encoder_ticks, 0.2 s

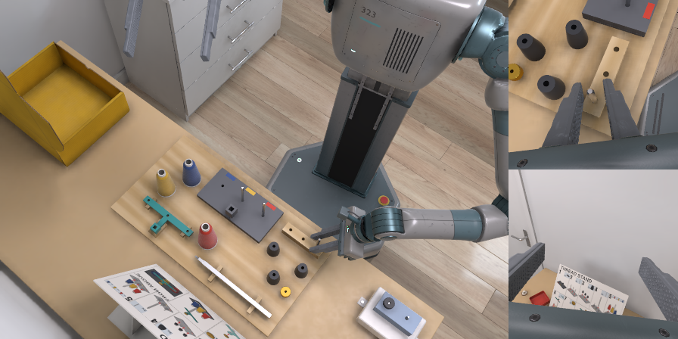R joints 65 66 -7 140 -103 84 49, 518 -310 721, 89 36 -29, 33 -93 -13, 128. L joints 21 35 -54 116 -135 65 -12, 463 48 72, 19 -52 -83, -94 -34 0, 28. Torso joints 883. Camera 969 92 1403, -42 -20 -89, -48 88 2
2791,2796,1965,3640,882,3002,2607,128,2290,2445,1437,3373,510,2790,1909,28,883

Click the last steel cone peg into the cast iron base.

2790,2796,1965,3640,882,3001,2607,128,2286,2431,1431,3353,497,2780,1904,28,883
